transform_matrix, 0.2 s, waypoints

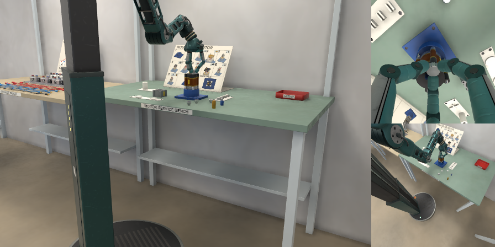R 477 267 1002, -1 0 -100, -83 55 1, 16, tips 0 -16 152, 14 8 151, -14 8 151. Base. Camera -300 -1185 1166, 43 86 -26, 89 -45 0
matrix: -0.551 -0.834 -0.008 0.477 -0.834 0.551 0.003 0.267 0.002 0.008 -1.000 1.002; gripper: 0.016; thumb: 0.000 -0.016 0.152; index: 0.014 0.008 0.151; middle: -0.014 0.008 0.151
base: 0.000 0.000 0.000

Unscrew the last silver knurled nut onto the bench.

matrix: -0.033 -0.999 -0.007 0.477 -0.999 0.033 -0.001 0.267 0.002 0.007 -1.000 1.002; gripper: 0.002; thumb: 0.000 -0.007 0.147; index: 0.002 0.001 0.145; middle: -0.003 0.002 0.146
